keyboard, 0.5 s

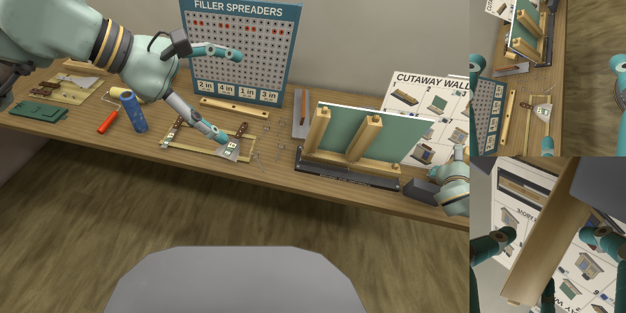R 699 578 428, 63 31 71, -75 0 66, 80, tips 0 -48 146, 41 24 146, -42 24 147. L -39 250 322, 71 67 22, 20 10 -97, 142, tips 0 82 147, 71 -41 147, -71 -41 147. Base. Head 0 51. Camera 690, 0 79 62, 100 0 0

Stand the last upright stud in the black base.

R> d1 x24 thumb 0 12 0 index -10 -5 0 middle 10 -6 0
